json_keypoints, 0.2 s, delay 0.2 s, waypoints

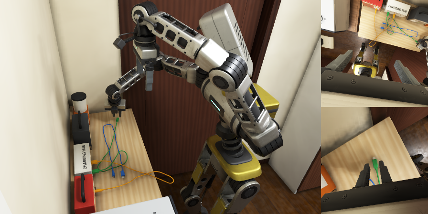R 439 -470 895, -10 -33 -94, -95 30 0, 25. L 403 -13 1369, 0 0 -100, 0 -100 0, 110. Base. Camera 598 716 1777, -27 -78 -57, -95 30 5
{"right": {"points": [450.9, -431.3, 1008.0, 460.0, -477.1, 895.2, 417.2, -463.7, 895.2]}, "left": {"points": [402.6, -13.4, 1488.7, 402.7, -78.4, 1368.7, 402.7, 51.6, 1368.7]}, "base": [0.0, 0.0, 0.000]}

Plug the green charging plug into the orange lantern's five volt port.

{"right": {"points": [450.2, -431.6, 978.2, 459.5, -477.5, 865.4, 416.7, -464.3, 865.4]}, "left": {"points": [402.9, -13.5, 1488.6, 402.9, -78.5, 1368.6, 402.9, 51.5, 1368.6]}, "base": [-0.5, 0.0, 0.000]}
